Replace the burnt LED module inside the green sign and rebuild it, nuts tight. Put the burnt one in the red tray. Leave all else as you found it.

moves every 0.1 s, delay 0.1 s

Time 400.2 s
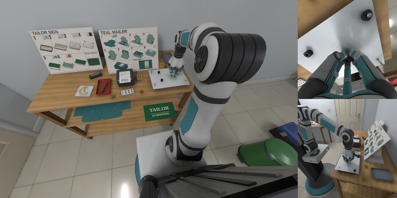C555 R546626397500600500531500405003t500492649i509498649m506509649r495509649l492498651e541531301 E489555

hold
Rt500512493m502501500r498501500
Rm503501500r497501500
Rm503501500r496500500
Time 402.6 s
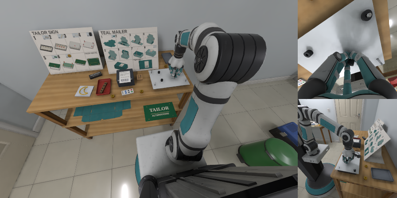C555 R546626397500600500531500405016t500496646i507504647m513518649r487518649l493505649e541531301 E489555

hold
hold
Rt500505497i490497496m498498499l512498495
Rt500497500i501495501l499495501
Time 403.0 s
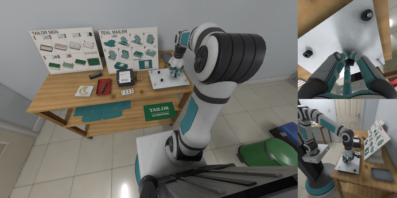C555 R547626397500600500531500405016t500496646i508504647m513517649r487517649l493505649e541531301 E489555

hold
Rt500497500i501495501
Rt500497500i501495501m499499499r501499499l499495501
Rt500497500
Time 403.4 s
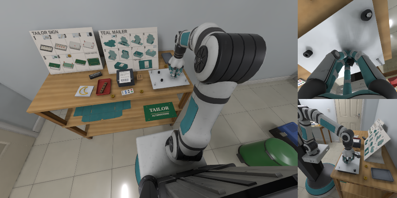C555 R547626397500600500531500405017t500490647i510499649m511516648r488516648l492501650e541531301 E489555

Rt500497500i502497500l499495501
Rt500497500i502498500m500499499r501499499l499495501
Rt500497500
Rt500497499i502499500l499495500
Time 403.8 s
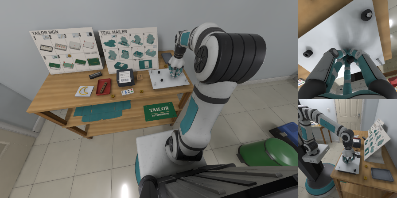C555 R547626397500600500531500405018t500486648i512496649m511515647r489515647l492498651e541531301 E489555

Rt500497500i502499501l499496501
Rt500499499i502499500
Ri502499500l498498501
Ri502499500
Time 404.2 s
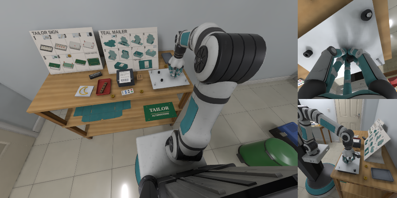C555 R547626397500600500531500405020t500484647i514496649m511515647r489515647l492496651e541531301 E489555

Ri502499500l498499501
Ri502499500l497500501
Ri502499500l497501501
Ri502499500l497502501
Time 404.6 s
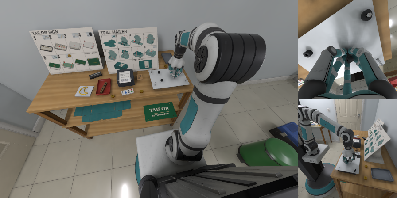C555 R547626398500600500531500405019t500484646i516495649m511515647r489515647l492497650e541531301 E489555

hold
hold
R500501499i500500499
R500502499
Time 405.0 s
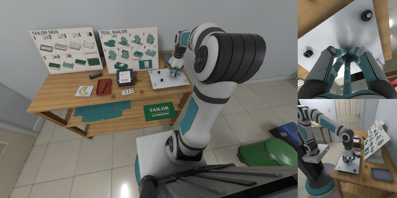C555 R547626398500600500531500405019t500484646i518494649m511515647r489515647l492498650e541531301 E489555

Ri499501499
Ri498501499l497501501
Ri498501499m499500500
Rl497500501
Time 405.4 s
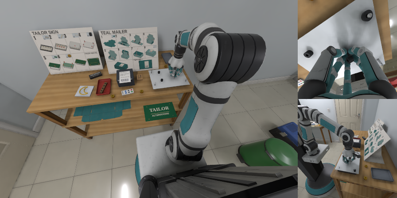C555 R546626398500600500531500405019t500484646i516495648m511515647r489515647l493498650e541531301 E489555

Rm501503500
Rm501502500l498500501
Rm502502500l498499501
Rm502502500
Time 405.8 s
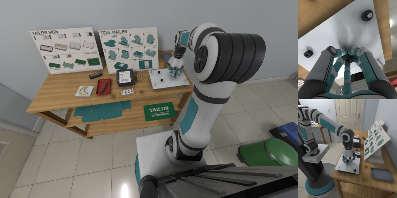C555 R546626398500600500531500405021t500484646i515495647m512517647r489515647l493498650e541531301 E489555

hold
hold
hold
hold
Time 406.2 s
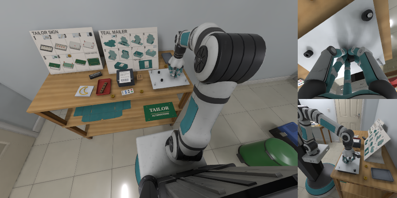C555 R546626398500600500531500405022t500484646i515495647m513518647r489515647l493498650e541531301 E489555

Rl498499501
hold
hold
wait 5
Rt500497500i503499500m498497500r499501500l486496495
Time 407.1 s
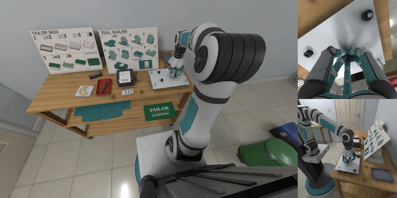C555 R546626398500600500531500405022t500484646i515495647m513518647r489515647l493498650e541531301 E489555

Rt500493501i506498500m500500499r497503500l477493496
Rt500493501i507498500m501501500r497504500l476492493
Rt500496500m501502500l490497499
Rt500498500l501500502
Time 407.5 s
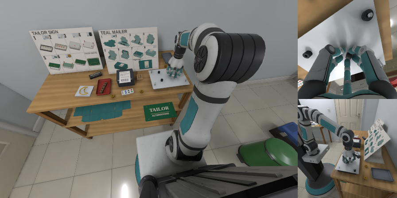C555 R546627398500600500531500405029t500478647i521493647m513518646r487518647l474492644e541531301 E489555

hold
Rl504501501
hold
hold
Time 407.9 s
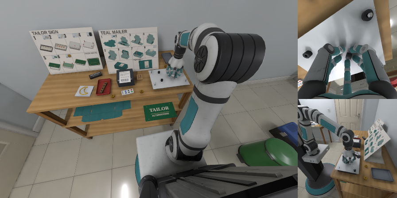C555 R546627398500600500531500405031t500477647i523493647m513519647r486519647l477492647e541531301 E489555

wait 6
R501498500
R500497500
R500497501
R499496501
R498497501
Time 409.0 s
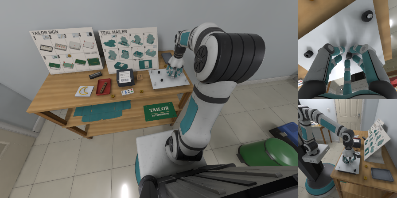C555 R546626398500600500531500405031t500477647i523493647m513519647r486519647l477493647e541531302 E489555

R498497501
R498497502
R498496502
R498497501
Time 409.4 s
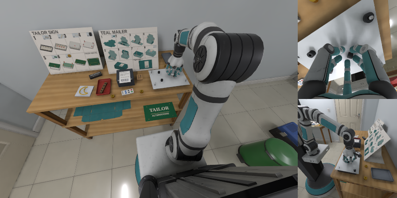C555 R545625399500600500531500405031t500477647i523493647m513519647r486519647l477493647e541531302 E489555

R498497501
R497498501
R497498501
R498498501
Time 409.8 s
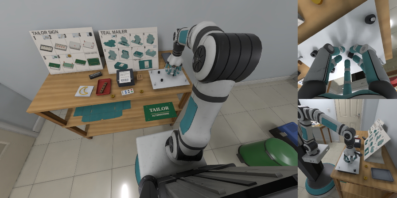C555 R544624400500600500531500405031t500477647i523493647m513519647r486519647l477493647e540532302 E489555

R498498501
hold
R500499500
hold
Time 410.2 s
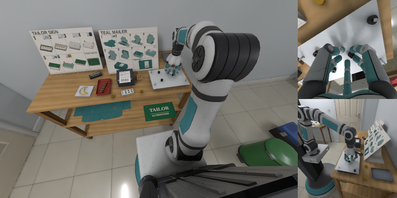C555 R543623400500600500531500405031t500477647i523493647m513519647r486519647l477493647e540532303 E489555

hold
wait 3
R502501497
R504502495
R504506496
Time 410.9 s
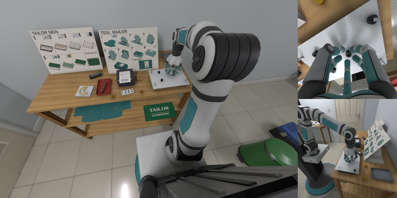C555 R544624400500600500531500405031t500477647i523493647m513519647r486519647l477493647e540532302 E489555

R502509498
R500507499
hold
hold
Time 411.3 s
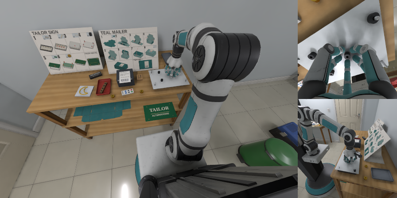C555 R544627399500600500531500405031t500477647i522493647m513519647r486519647l477493647e540532303 E489555

R501499499
Rt500502500i498500500m499499500r501498500l502501500
Rt500506500i495501500m497496500r503495500l505502500
Ri495502500
Rt500506500i494502500m497496500r504495500l505502500
Rt500506500i494502500m497496500r504495500l505501500
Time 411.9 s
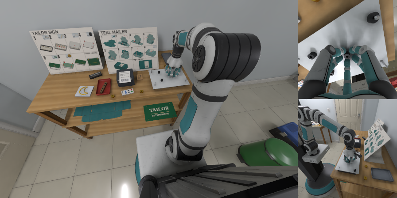C555 R544627399500600500531500405021t500482647i518494647m511516647r489515647l481494647e540532303 E489555

Rt500506500i494502500m497496500r504495500l505501500
Rt500502499i494502499m497495499r501499499l506502499
Rt500500499i499500499m500499500l506502500
Rt500504498i495501497m498497498r503495497l502501498
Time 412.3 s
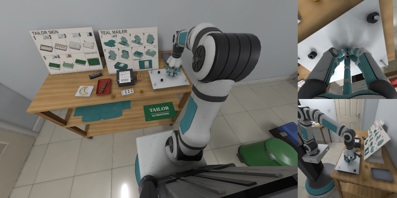C555 R544626399500600500531500405015t500485648i515495648m509513647r491513648l485495647e540532303 E489555

R500494499t500508497i491503496m495493496r507491496l506502496
R501486499t500511495i486504493m492489493r509488493l510503493
R502476499501500500500t500511495i485505492m491488492r510487492l512504493
R504472497r510487491
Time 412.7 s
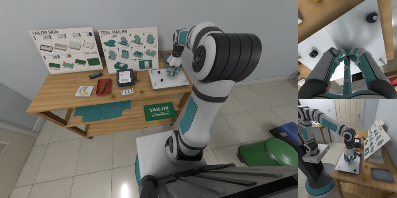C555 R544624399500600500531500405013t500487647i514496648m509513647r491512648l487496646e540531302 E489555

R511475493m492488492
R519482488t500510494
R528490483
R534497479
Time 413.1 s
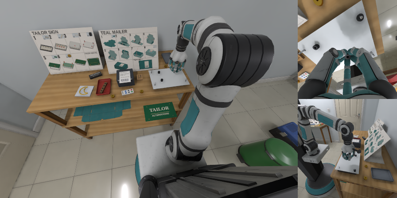C555 R550613396500600501531501405013t500487647i514496648m509513647r491512648l487496646e542529295 E489555

R537499477
R537499477
R529499482
R518499488
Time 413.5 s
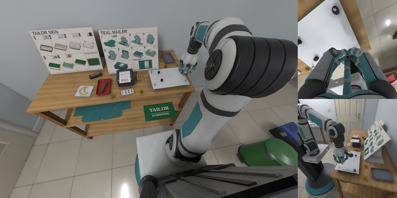C555 R563613387499600501531501405013t500487647i514496648m509513647r491512648l487496646e543528290 E489555

R508500494
hold
hold
hold
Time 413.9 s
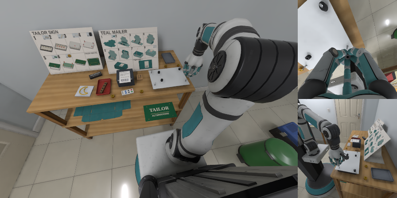C555 R568613384500600501531501405013t500487647i514496648m509513647r491512648l487496646e543528288 E489555

hold
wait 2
R500504500
R500510500
R500513500499500500500
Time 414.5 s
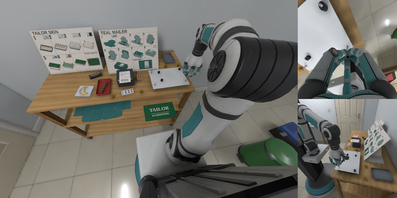C555 R568615385500600500531500405013t500487647i514496648m509513647r491512648l487496646e543528288 E489555

R500513500
R500510500
R500506500
R500504499
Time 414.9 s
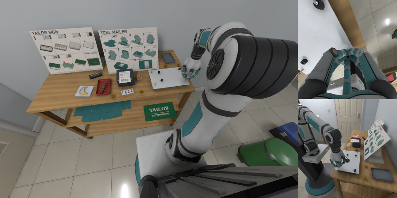C555 R568620385500600499531499405013t500487647i514496648m509513647r491512648l487496646e544528290 E489555

R500504499t500510495i486506491r511488491l510504494
hold
hold
hold
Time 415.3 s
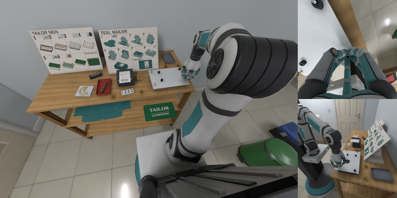C555 R568621385500600499531499405013t500487647i514496647m509513647r491512648l487496646e544529291 E489555

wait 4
R501505499
R501510499
R500512499
R500511499
